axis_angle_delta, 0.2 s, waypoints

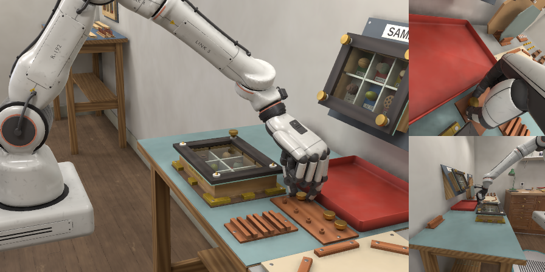R 660 -221 28, 0 0 -100, 50 -86 0, 9, tips 21 45 177, 22 88 178, 9 62 94, -14 58 83, -30 58 75. Base. Camera 14 -1145 555, 37 87 -33, 92 -39 1

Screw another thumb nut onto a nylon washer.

position: 0.0 -0.1 1.2; rotation: 0.49 0.82 -0.29 0.1; gripper: 0.0; thumb: 0.1 0.8 -0.2; index: 0.1 -0.6 -0.2; middle: 0.0 0.1 -0.3; ring: -0.1 0.0 -0.1; little: 0.0 0.1 -0.2
base: 0.0 0.0 0.0
